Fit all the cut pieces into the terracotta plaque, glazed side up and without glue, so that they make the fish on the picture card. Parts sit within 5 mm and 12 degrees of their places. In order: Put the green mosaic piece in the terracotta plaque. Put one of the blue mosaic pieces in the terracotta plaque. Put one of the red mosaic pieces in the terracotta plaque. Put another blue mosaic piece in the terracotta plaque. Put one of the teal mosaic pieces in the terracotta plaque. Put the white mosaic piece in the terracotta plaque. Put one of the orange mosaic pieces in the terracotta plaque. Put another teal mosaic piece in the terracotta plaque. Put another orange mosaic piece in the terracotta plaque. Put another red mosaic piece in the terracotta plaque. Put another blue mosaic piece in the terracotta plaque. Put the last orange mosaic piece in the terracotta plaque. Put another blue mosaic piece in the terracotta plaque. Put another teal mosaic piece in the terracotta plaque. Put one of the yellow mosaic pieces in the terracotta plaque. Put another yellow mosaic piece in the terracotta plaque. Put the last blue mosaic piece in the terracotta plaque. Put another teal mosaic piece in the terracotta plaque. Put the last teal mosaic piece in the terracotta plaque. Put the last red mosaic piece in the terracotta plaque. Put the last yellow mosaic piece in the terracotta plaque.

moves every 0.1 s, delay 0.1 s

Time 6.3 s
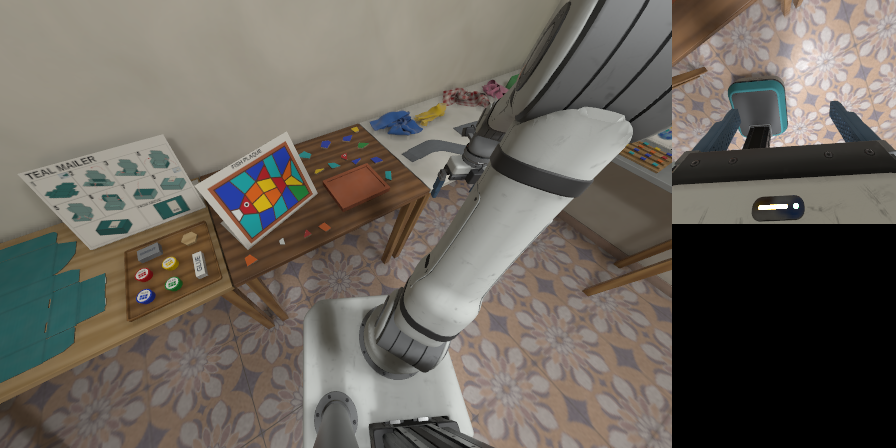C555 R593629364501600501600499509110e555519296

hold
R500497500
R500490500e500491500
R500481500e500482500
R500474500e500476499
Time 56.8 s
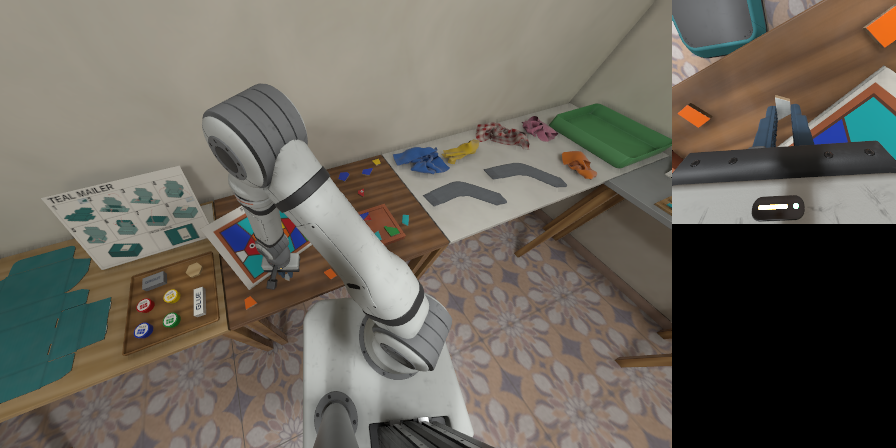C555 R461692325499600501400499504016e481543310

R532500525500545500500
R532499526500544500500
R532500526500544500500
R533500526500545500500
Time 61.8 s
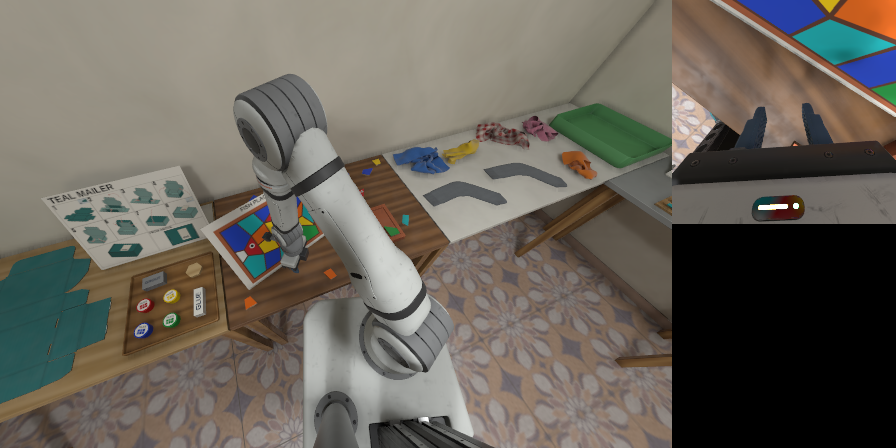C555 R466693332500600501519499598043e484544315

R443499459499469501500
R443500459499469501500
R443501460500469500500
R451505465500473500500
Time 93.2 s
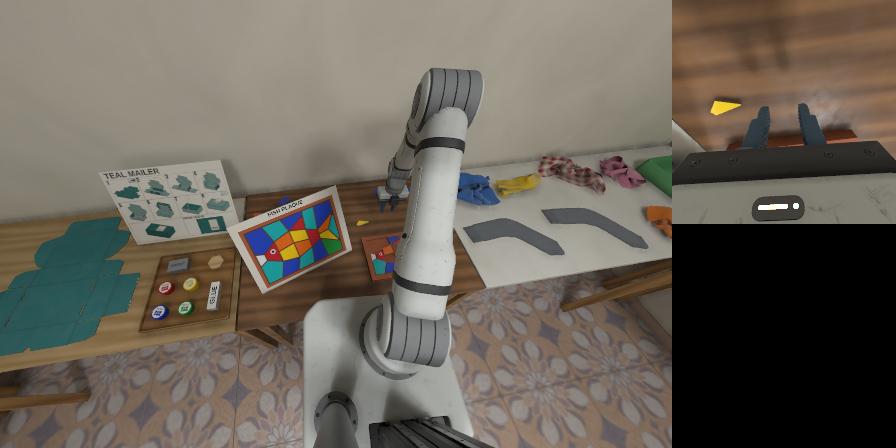C555 R558690395500600501599500511034e551552346

B523512522
B512514504
R502499499
hold
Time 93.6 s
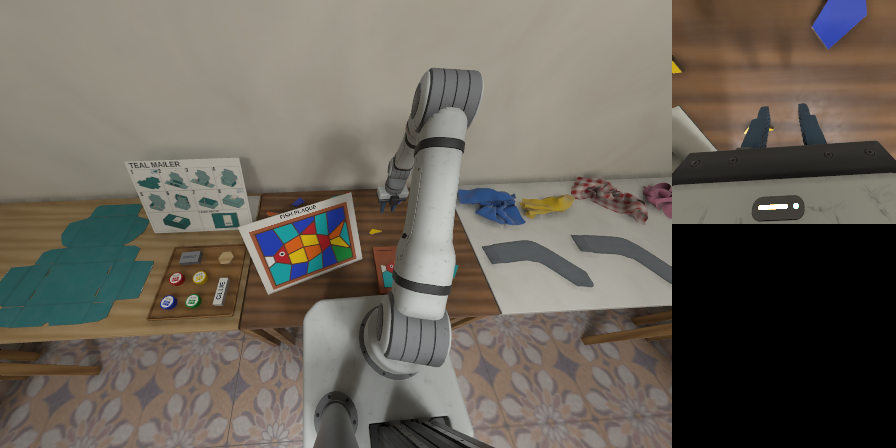C555 R558690395500600500599500511034e551552346

hold
hold
hold
hold
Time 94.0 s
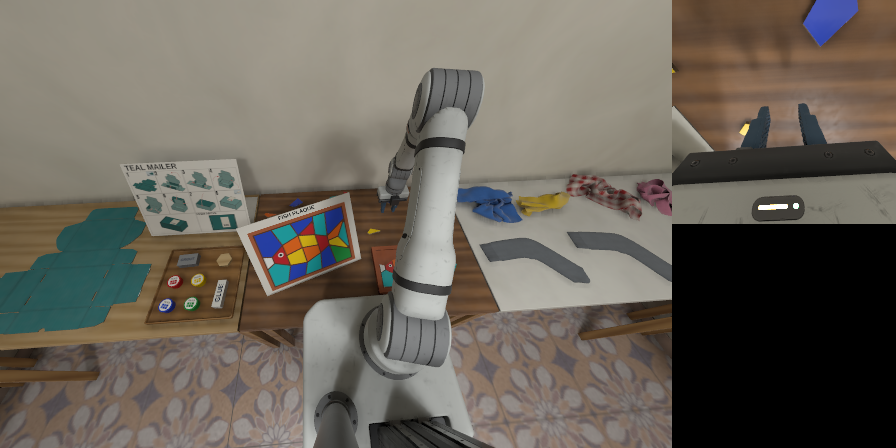C555 R558690395500600501599500511034e551552346

hold
hold
R492500502500497500533 B500500500
R483500504500493500500
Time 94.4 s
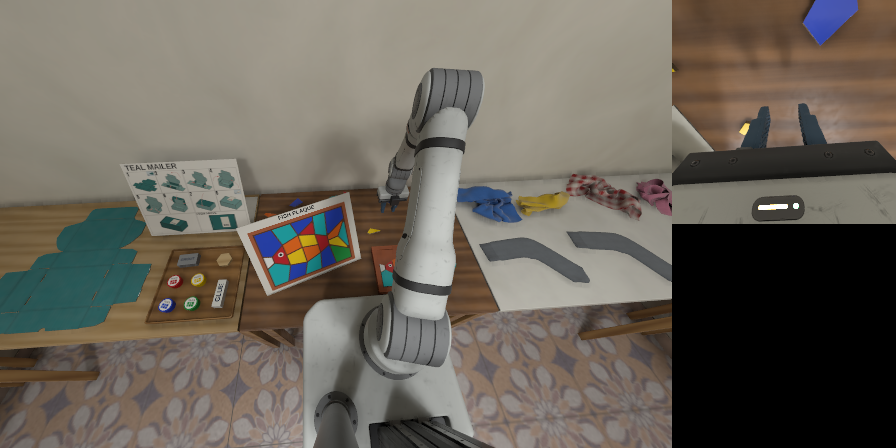C555 R558690395500600501599500511034e551552346

R468500508500489500500
R458500512500485500500
R447501516500482500500
R440501519500480500500
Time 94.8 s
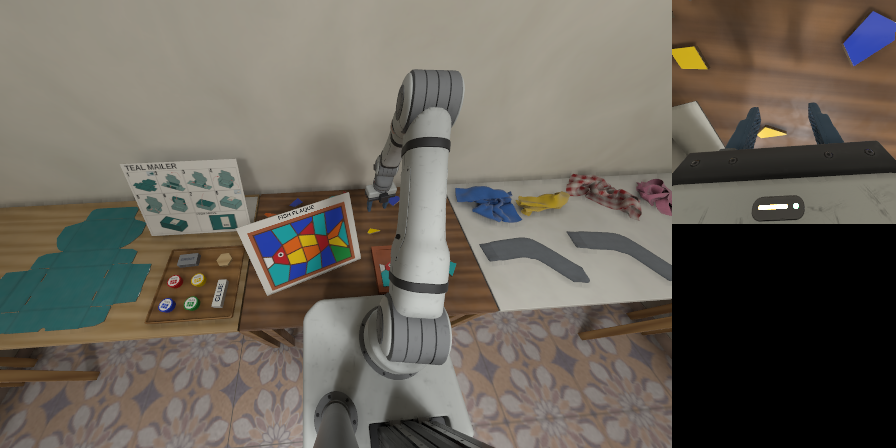C555 R542690400500600501595500531067e540554348

R437502521500481500500
R436501522500482500500
R437502521500484501500
R437501521501486501500
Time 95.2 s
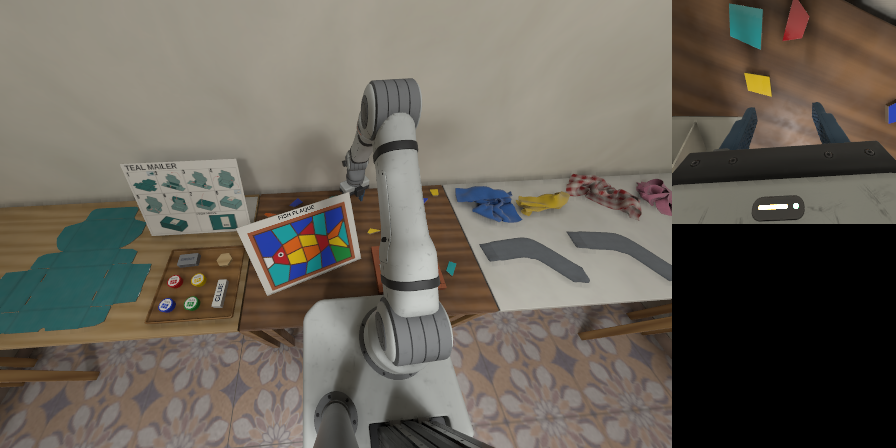C555 R519691407501600500585499552067e529558350

R437502520501488500500
R436502519500489500500
R435502516500490501500
R435502513500492501500
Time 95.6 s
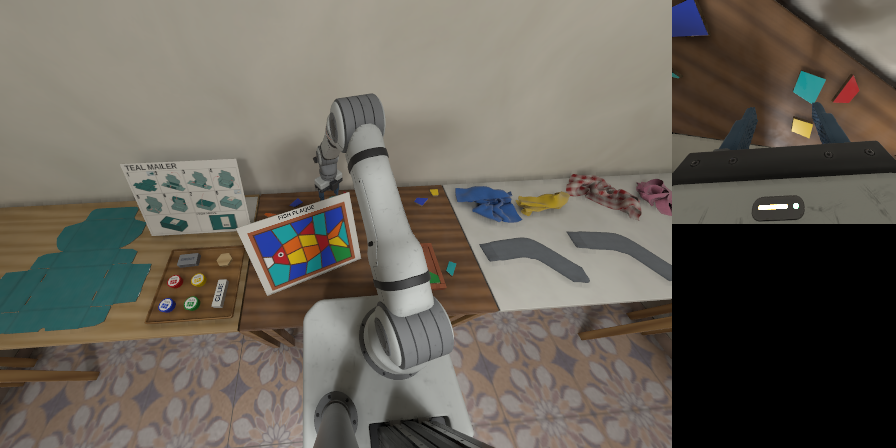C555 R490692416500600501574499567067e511568352

R434502509501494500500
R435504506500495500500
R443508502
R455512500500498501500
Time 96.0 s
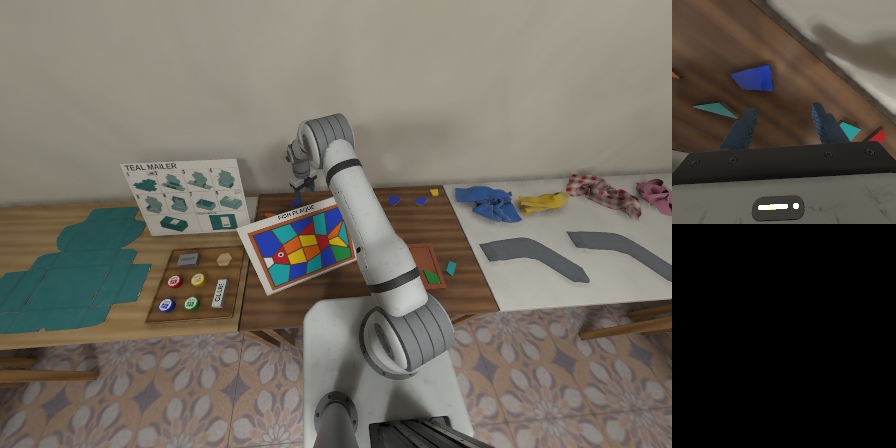C555 R467693418500600500570499572067e500575352

R469511498
R481508498
R492503499
hold
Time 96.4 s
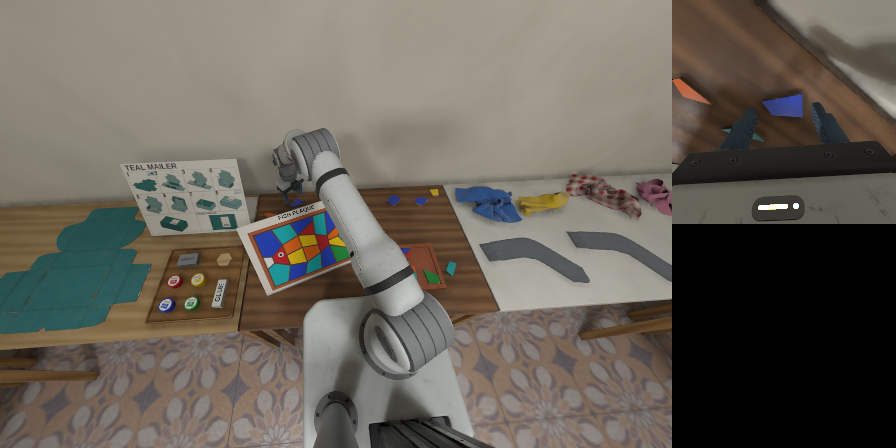C555 R455697418500600501569500573067e492584351

hold
R500500500
hold
R499504500
R499511500
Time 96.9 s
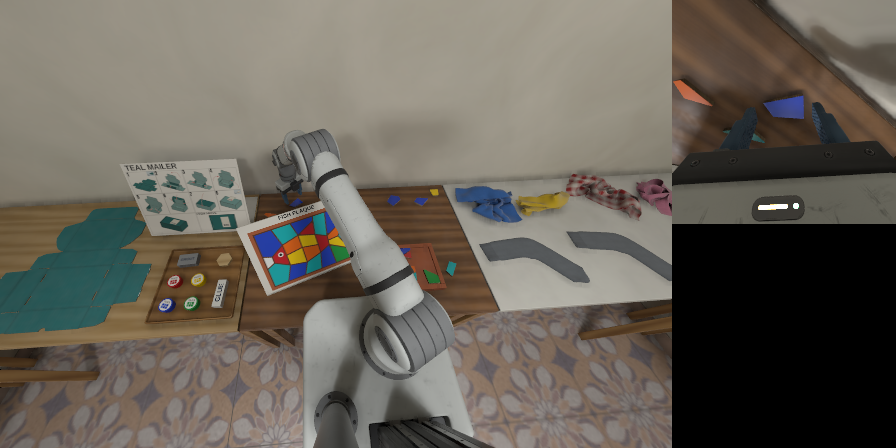C555 R455697418500600501569500573067e492584351

R499516500
R500517500
R500513499
R500508500
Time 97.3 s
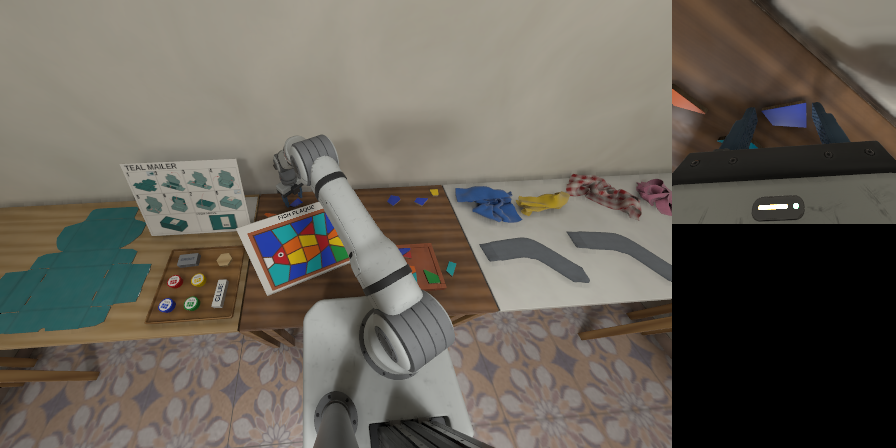C555 R455704418500600500569500573067e491589352

R500503500501500500486
hold
hold
R500499499
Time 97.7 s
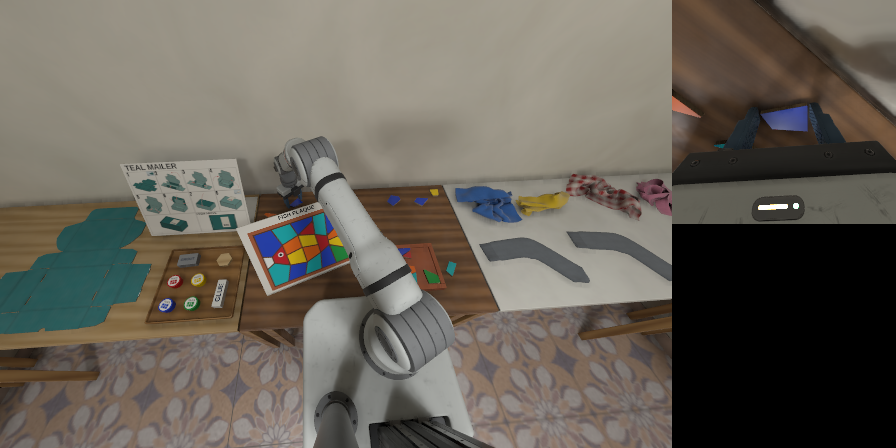C555 R455705418500600501569499573057e491590352

hold
hold
R500500500500500500496
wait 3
R500491500
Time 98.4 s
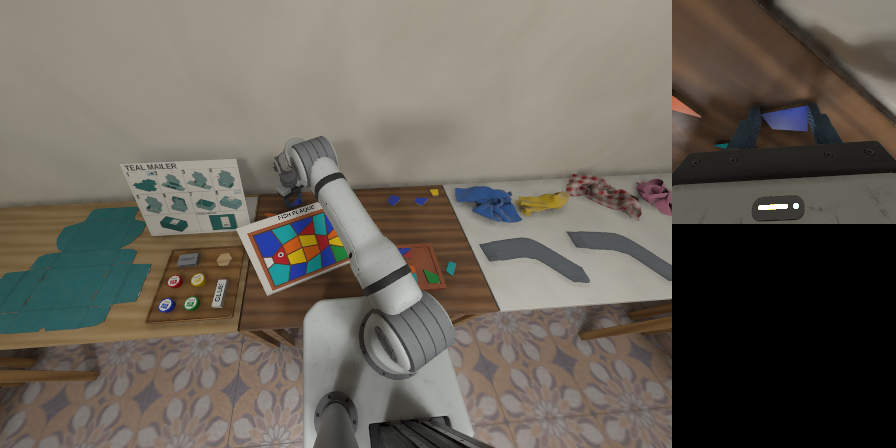C555 R455705418500600501569499573056e491589352

R501482500
R503475500
R508475501
R520477505
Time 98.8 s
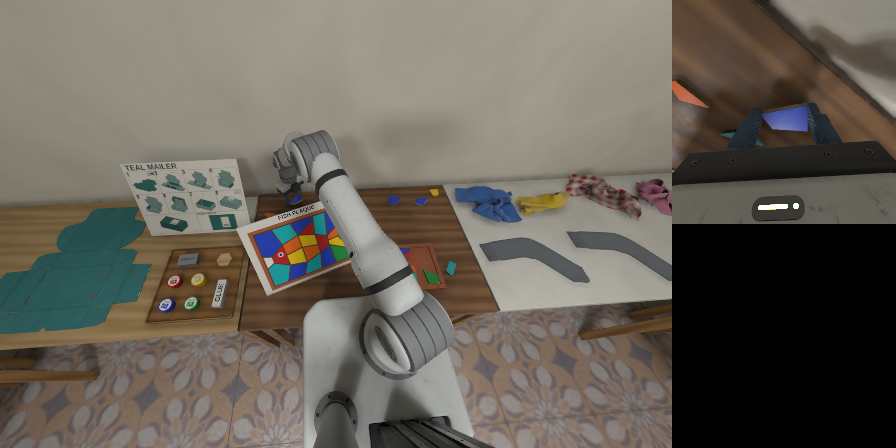C555 R455698418500600501569499573056e492585351

R535483507499501500500
R553490507499502500500
R563496505500503500500
R569499500500505500500
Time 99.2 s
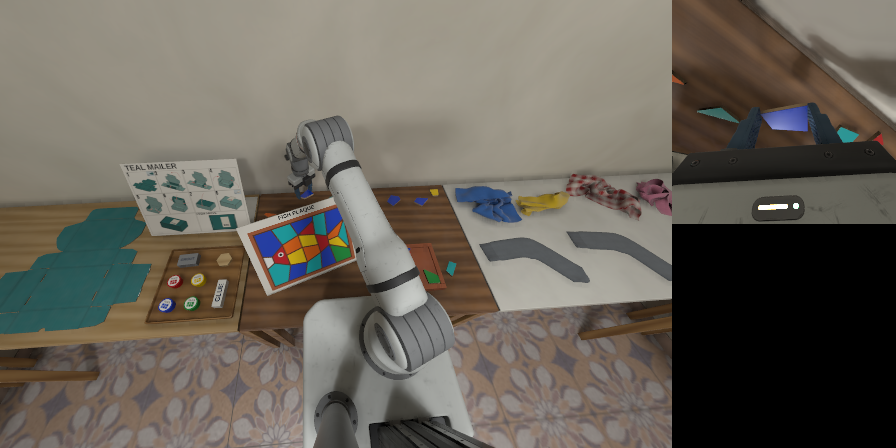C555 R471692420500600501570500571056e499577352

R569499494500507499500
R568500486500510499500
R566500479500512499500
R563500471500515500500
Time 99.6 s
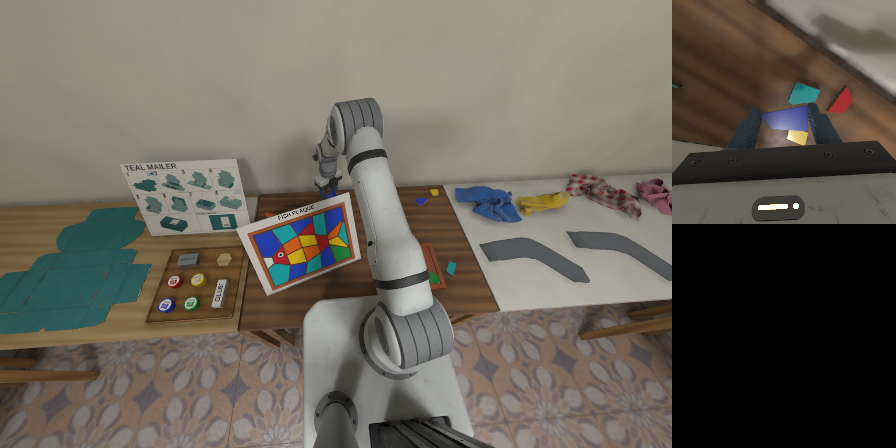C555 R499692417500600501578499563056e514568353

R559499464500517500500
R555499458499520500500
R551499453499522499500
R548500450499524499500
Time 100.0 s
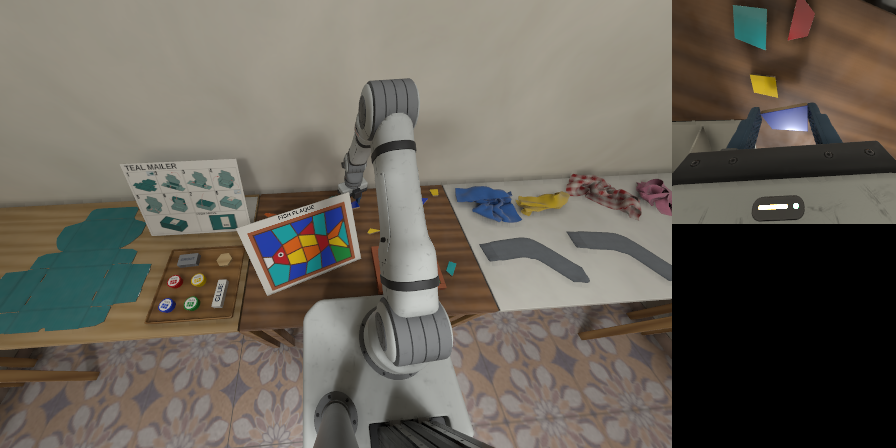C555 R523692403499600501591500542056e528558350

R545500447500526500500
R542500445500528500500
R540499443499530500500
R538499442499533499500
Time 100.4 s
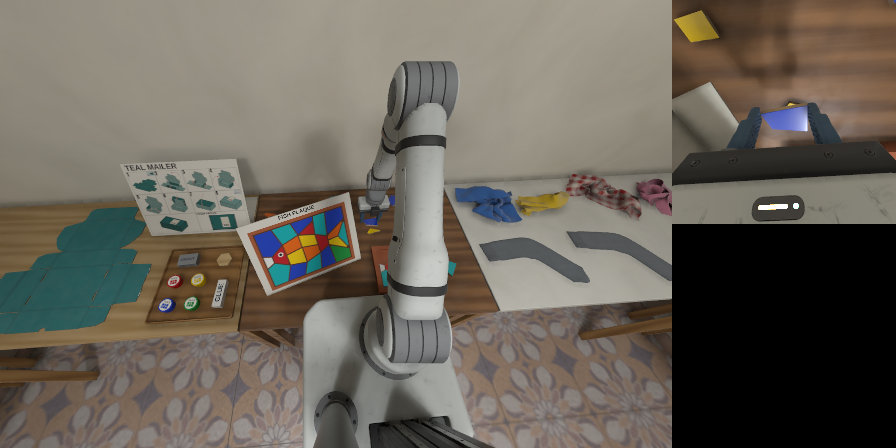C555 R543692378500600501600500500056e542547343

R538499442499535500500
R538500442500537500500
R539500443500539500500
R540500444499541500500
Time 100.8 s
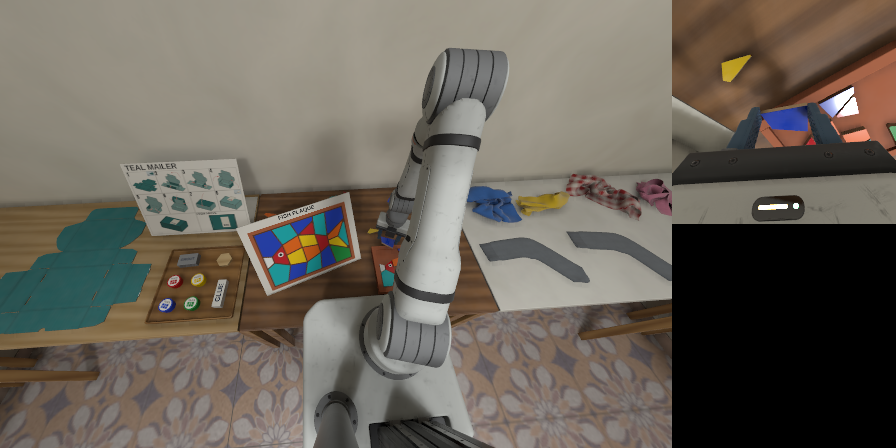C555 R559692355500600501587501450056e555542336

R541500446499543500500
R542500449499545500500
R541501453500544500500
R536506462500539500500
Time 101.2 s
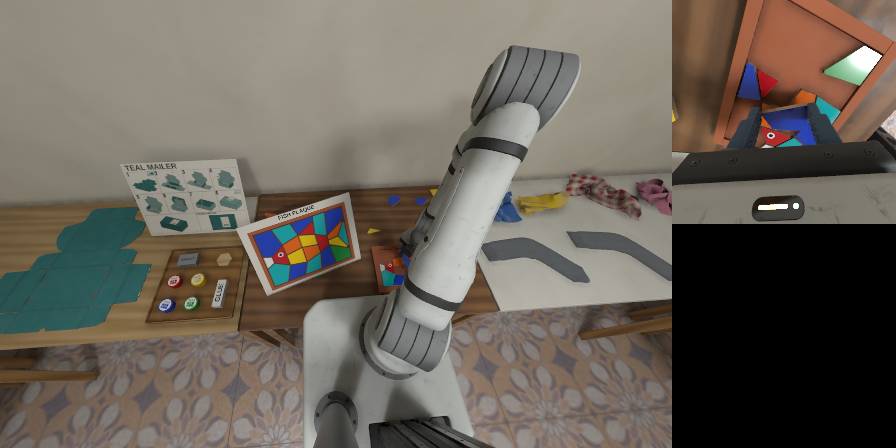C555 R576692334500600500542500409056e572540328

R529510472500531500500
R519509483500521500500
R512506491500513500500
R505503496500506500500
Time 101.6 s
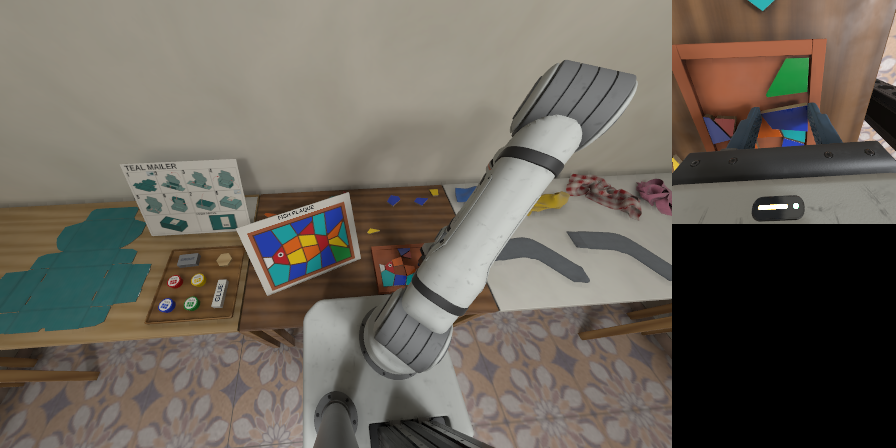C555 R584695326500600500511500401056e582543324

hold
hold
R500500500
hold
R501501500
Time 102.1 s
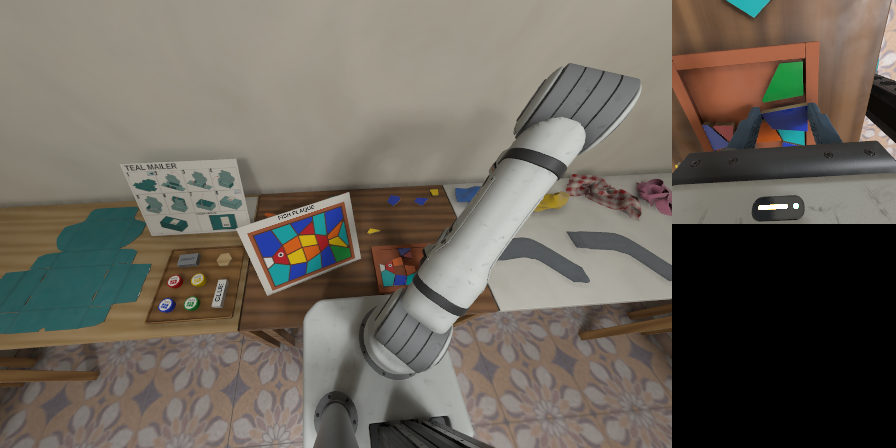C555 R585695326500600500508500400056e584543324

R501503501
R502505502
R501505502500501500500
R501505501
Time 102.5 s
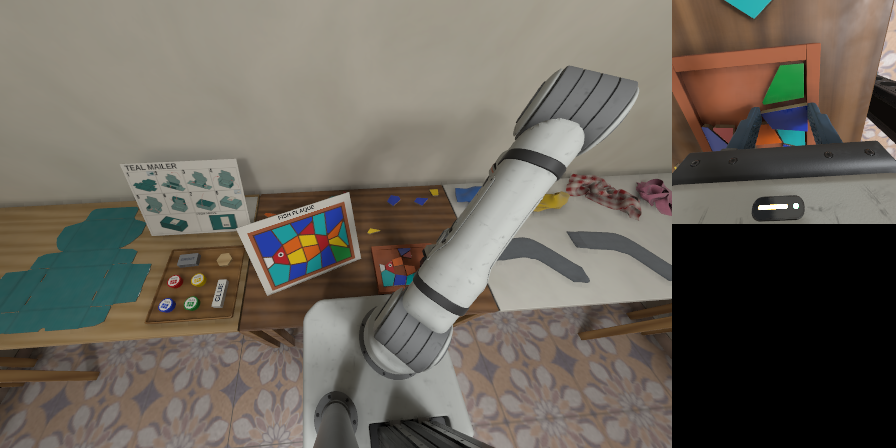C555 R586697326500600500508500400056e585545325

R500505500
R500506500
R500506500500500500510
R500505500500500500506
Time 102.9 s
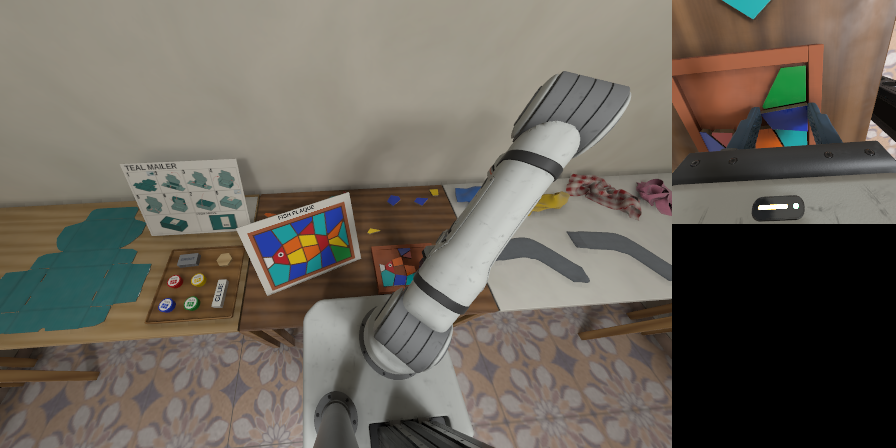C555 R586699326500600500507500400056e586547326

hold
hold
hold
hold
R500494501500499500500
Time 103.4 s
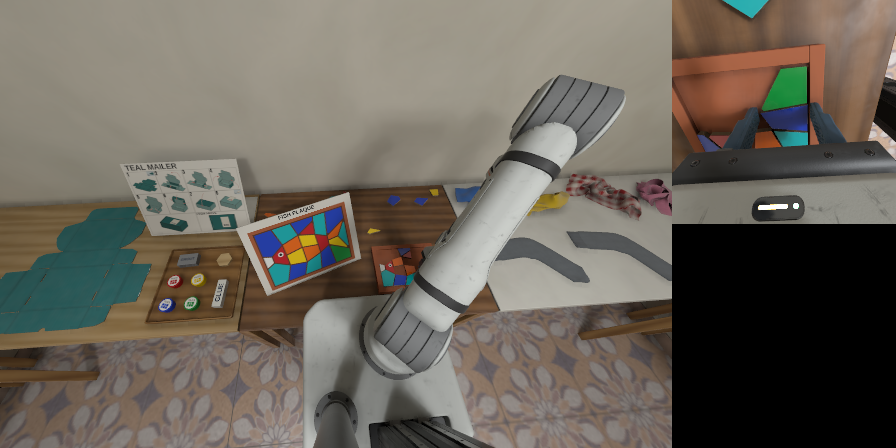C555 R586700326500600500507500400062e586548327

R499488503501497500465
R496484512501491500500
R493485520500486500500
R492490523499484500500
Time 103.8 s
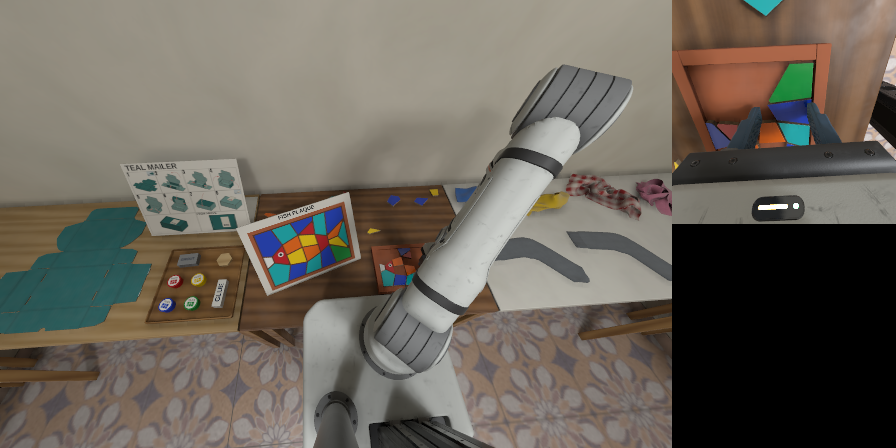C555 R584694331500600501518501402046e581543326

R493496520500485500500
R493500518500486500500
R492501518500487501500
R492500517500487501500
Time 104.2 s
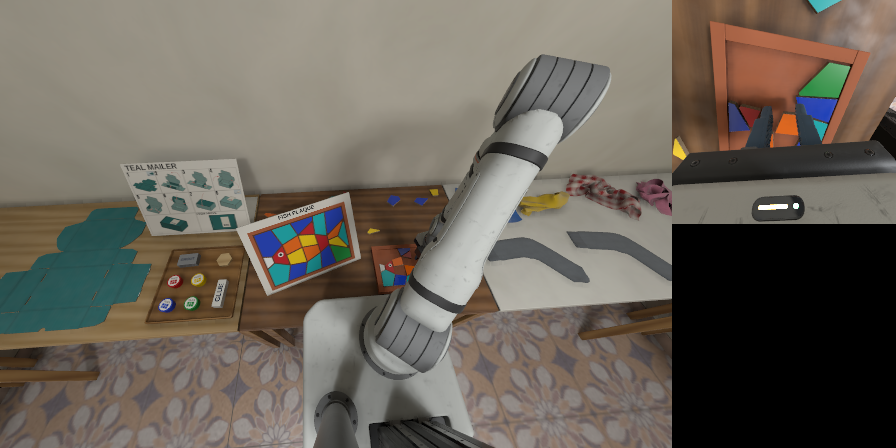C555 R582693338500600500535500406027e576542328

R491500521501484501500
R484500535502474502500
R475500550502462502500
R468499557501456502500
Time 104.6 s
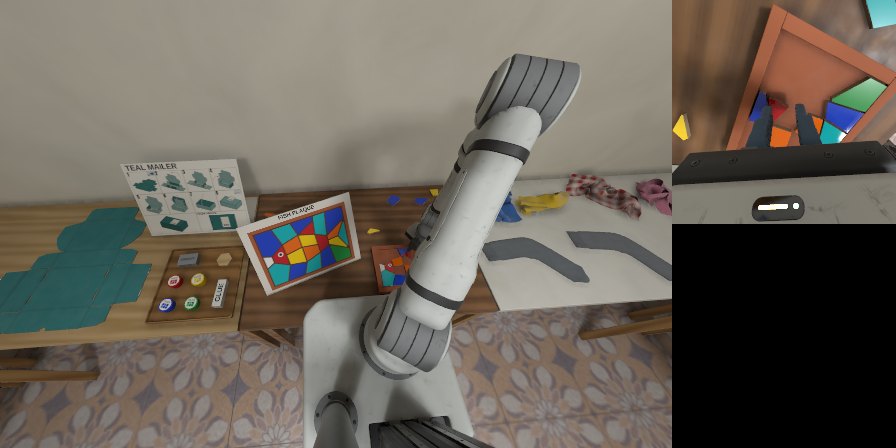C555 R576694349499600501561502421027e571543332

R465499556501454502500
R462499553502455503500
R459500552503455503500
R454500549504455503500
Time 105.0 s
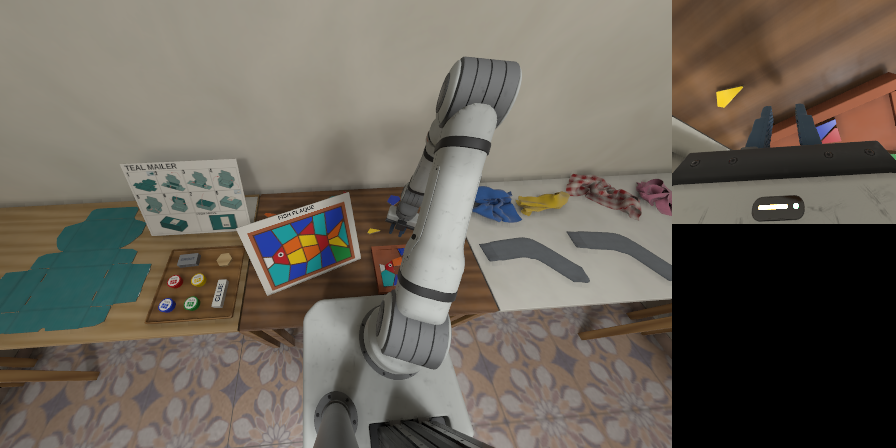C555 R559693374495600501598505481027e555547341

R450499546504455502500
R446499542504457501500
R443499539504459501500
R440500533503461501500
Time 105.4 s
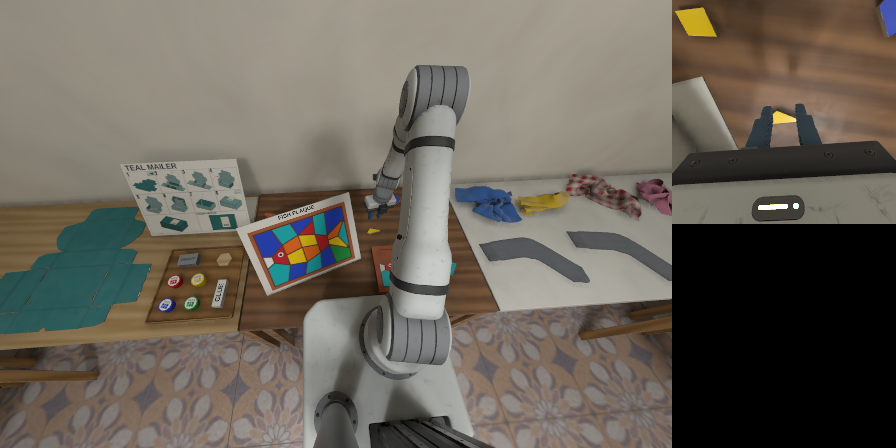C555 R538693391493600502591506540027e541552347

R438500529503463500500
R436500523503466500500
R434500520503469500500
R434500515503472500500
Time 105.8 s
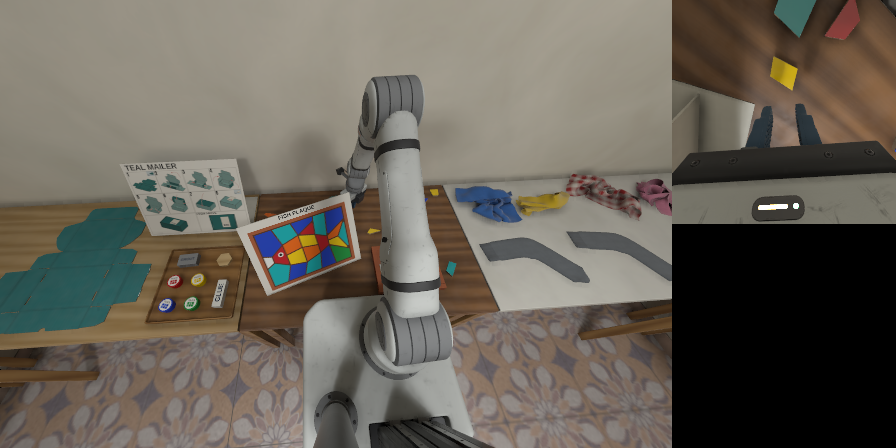C555 R515693400492600502566504575027e529556349

R433500511502475500500
R432499507502479500500
R431499504502481500500
R431500501502484501500
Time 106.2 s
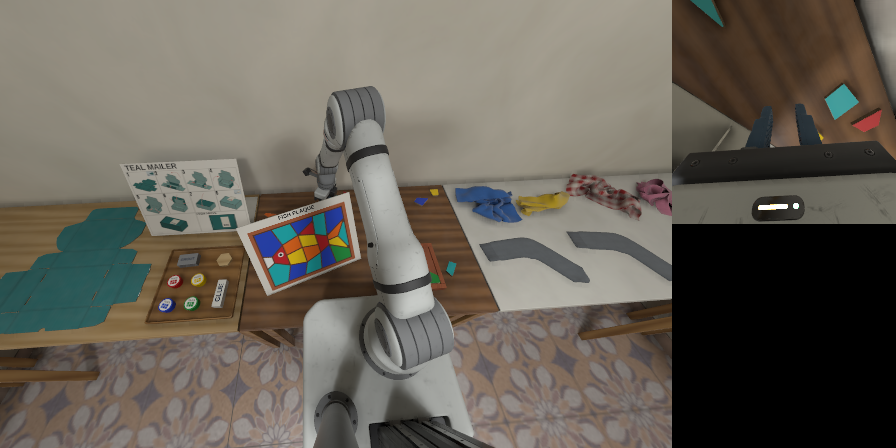C555 R484693405493600502534500594027e509562348

R432500498501486501500
R432500495501488500500
R431499494501490500500
R431500491501493501500
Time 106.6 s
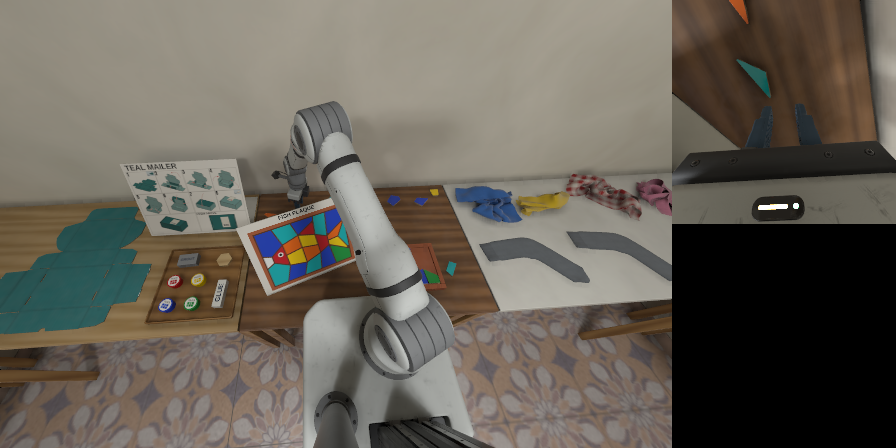C555 R460693403493600502518499598027e497567346

R434501491500495501500
R444506490500497500500
R455510492500498500500
R470510494
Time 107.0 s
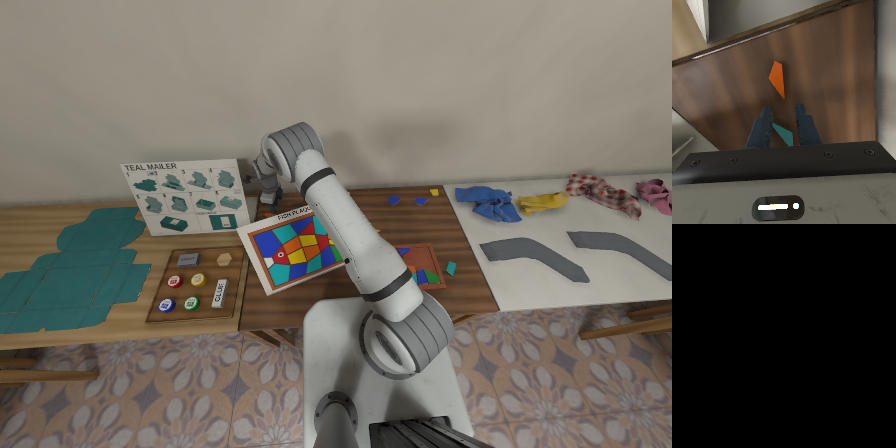C555 R435694399492600502512499599027e484575342

R482506497
R492503499
hold
R501500500
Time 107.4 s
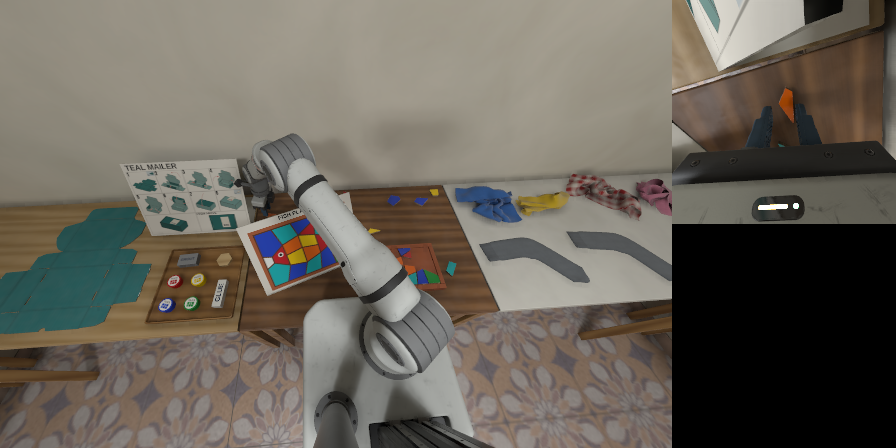C555 R428697398492600502511499599027e479580341

hold
hold
hold
R500507501
R500514502
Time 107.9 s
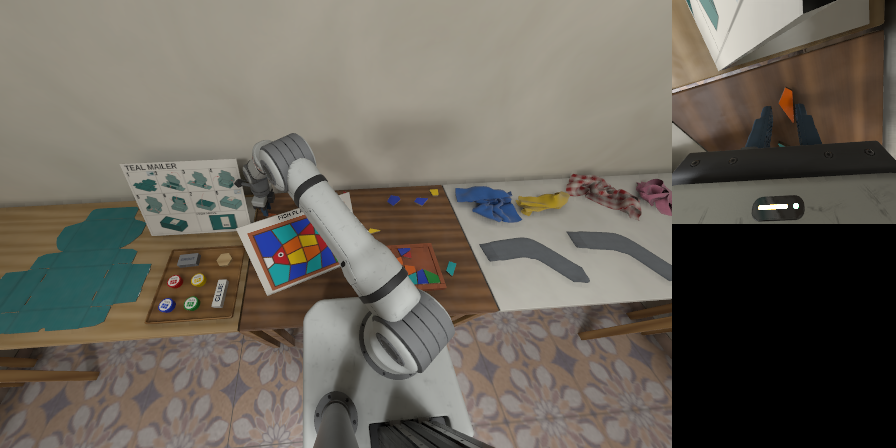C555 R428697398492600502511499599027e479580341

R501518502
R500515501
R500510500
R500506500500500500488
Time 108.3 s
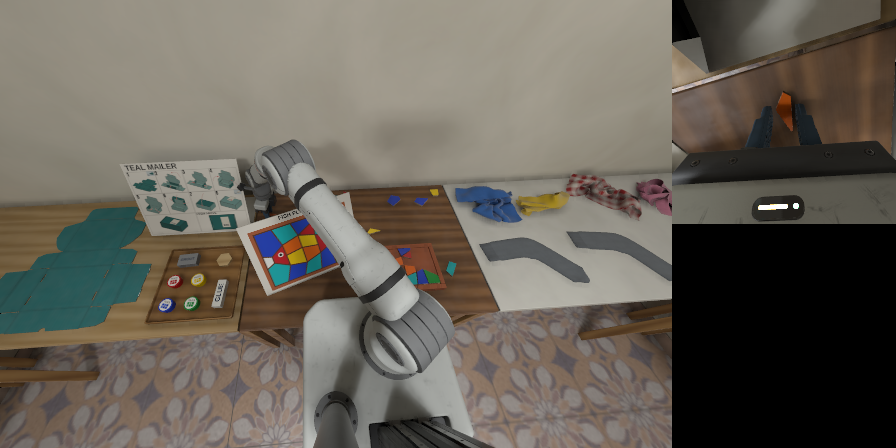C555 R428704399492600502511499599027e478585342

R501502500
hold
hold
hold
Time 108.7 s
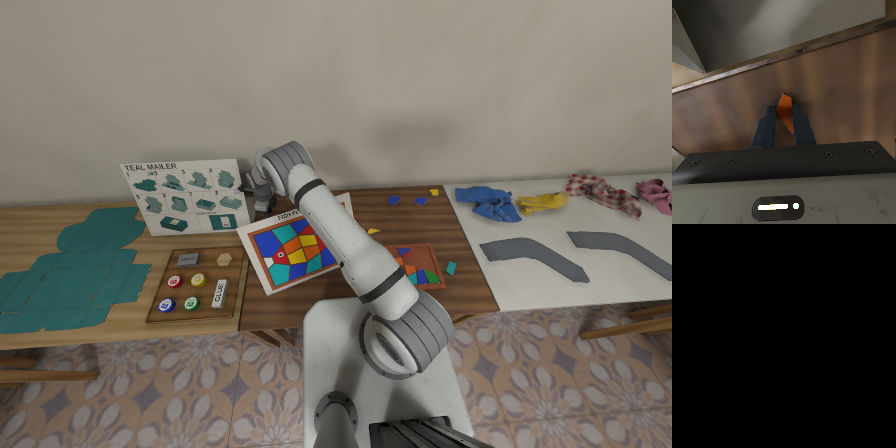C555 R428705399492600502511499599019e478586342

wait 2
R500491500
R501483500
R503475500
R508475499
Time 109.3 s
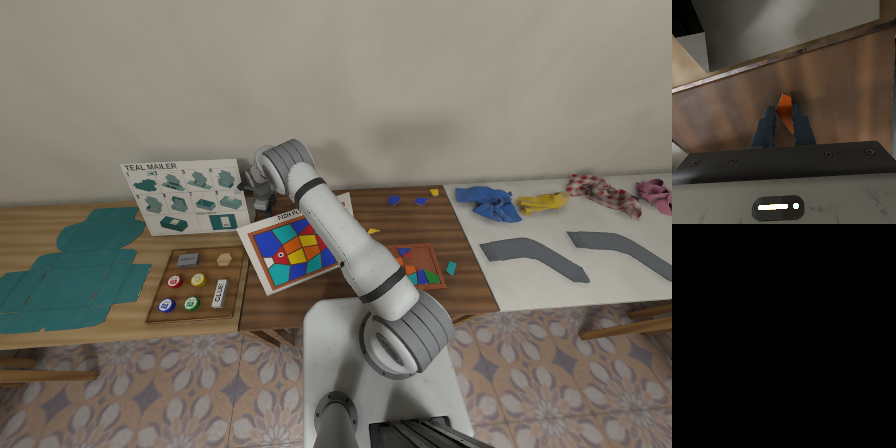C555 R429701399492600502511499599019e478584342

R520477501500498500500
R534483502500496500500
R550491502500494500500
R561497502500493500500
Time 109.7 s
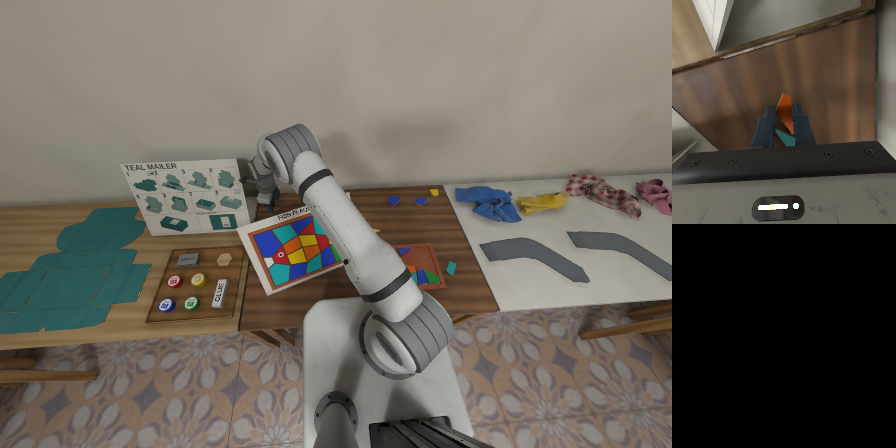C555 R436693399492600502508499600019e484574341

R566500501500493500500
R567500500500493499500
R566500498500492499500
R566500498500492499500
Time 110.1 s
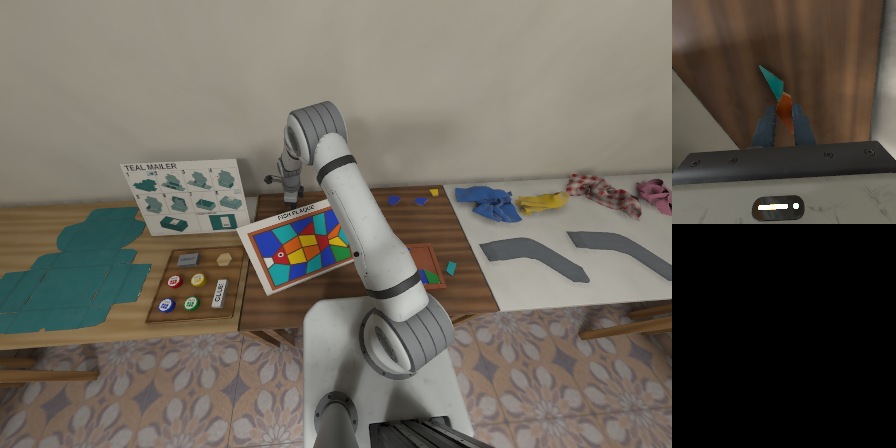C555 R465692400492600501497499600019e500563345

R567500496500492499500
R567500495500492499500
R566500492500492499500
R565500490500492500500
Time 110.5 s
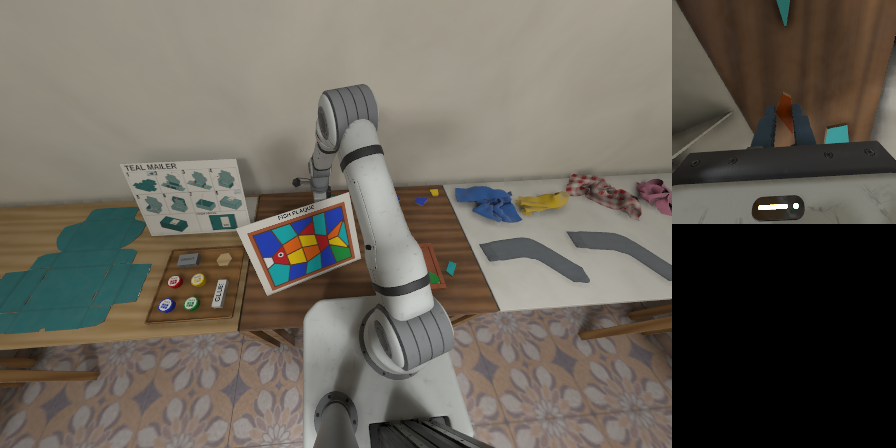C555 R489692399492600501487498599019e511558347

R564500487500492500500
R564500485500492499500
R564500482500492499500
R563500480499492499500
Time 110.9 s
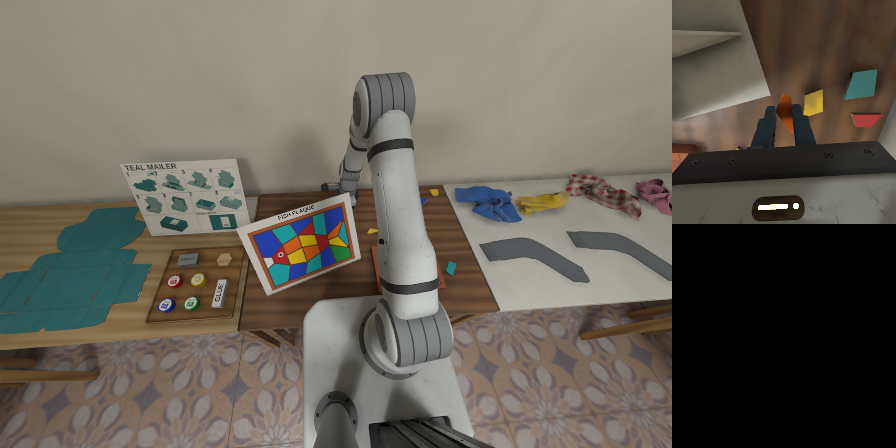C555 R515692394492600500476498597019e526554347

R562501476499492500500
R560500474500492500500
R559500470500492499500
R558500467500492499500
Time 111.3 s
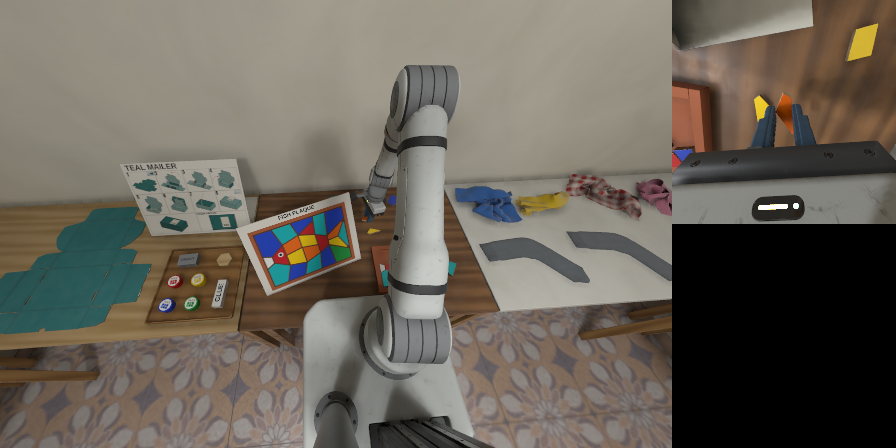C555 R543693384492600499464498593019e547549344

R555501463499492499500
R553501460499492500500
R551500458500493500500
R549500455500493500500
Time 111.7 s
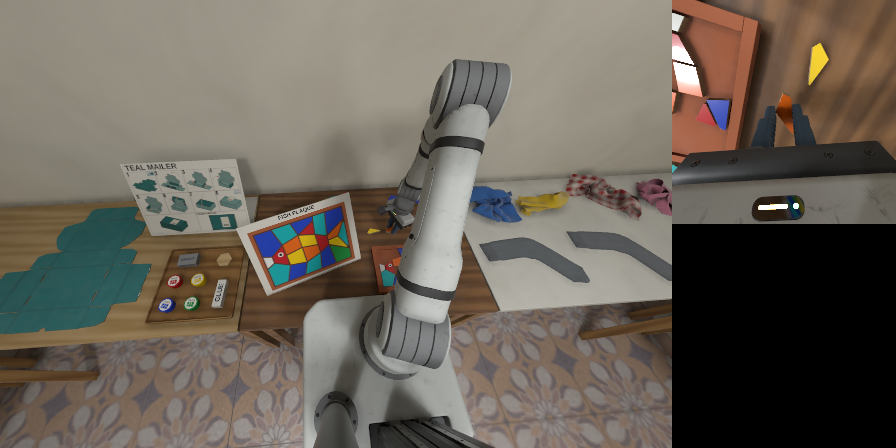C555 R563693371493600497455499589019e558547340

R546500452500493499500
R542501452500493499500
R535504457500494500500
R528508464500495500500
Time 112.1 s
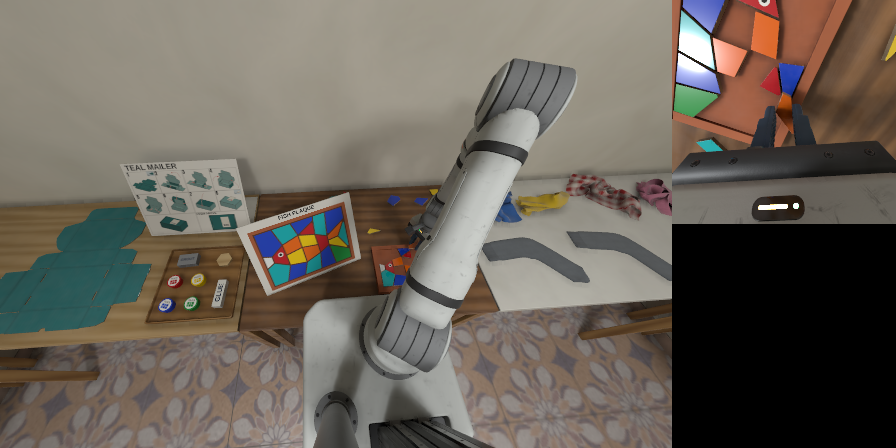C555 R582693352493600497446499584019e574545332

R518508475
R511506485499498499500
R504503493
hold
